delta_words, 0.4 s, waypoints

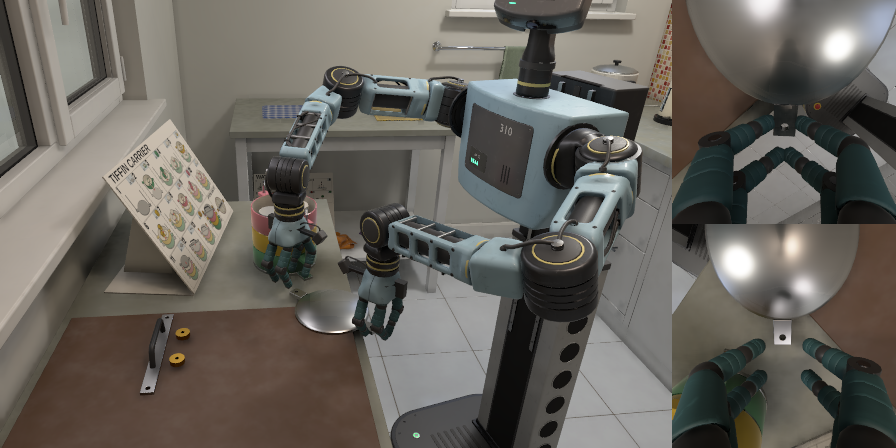R -81 582 946, 0 100 0, -61 0 -80, 36, tips 19 -26 131, 19 26 131, -19 26 131, -19 -26 131. L 95 618 812, 0 100 0, 57 0 82, 16, tips 18 17 130, 19 -16 130, -19 -5 128, -19 6 128. Base. Camera 636, 1 44 90, 100 -2 0

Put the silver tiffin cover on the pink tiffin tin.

R down 12 cw 1 open 1t500500500i500500500m500500500r500500500 L right 0 tipaway 0 close 15t500489496i500517493m500511494r500489494 B500500500
